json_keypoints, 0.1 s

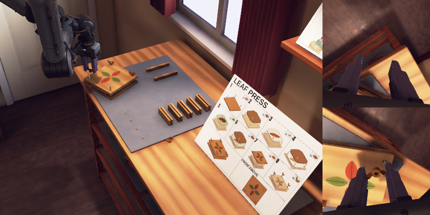R 205 24 107, 0 -1 -100, -71 71 -1, 32. L 117 152 109, 0 0 -100, 65 76 0, 46. Base. Camera -77 -1310 1024, 32 69 -65, 91 -42 1
{"right": {"points": [204.7, 24.4, 227.3, 223.5, 5.0, 107.5, 186.3, 42.0, 107.1]}, "left": {"points": [117.4, 151.5, 228.6, 138.7, 176.4, 108.6, 95.9, 126.7, 108.6]}, "base": [0.0, 0.0, 0.000]}

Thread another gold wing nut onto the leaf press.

{"right": {"points": [197.4, 37.7, 225.7, 204.9, 30.0, 105.7, 190.1, 43.5, 105.6]}, "left": {"points": [117.4, 151.5, 228.5, 138.8, 176.4, 108.5, 95.9, 126.7, 108.5]}, "base": [-0.1, 0.0, 0.000]}
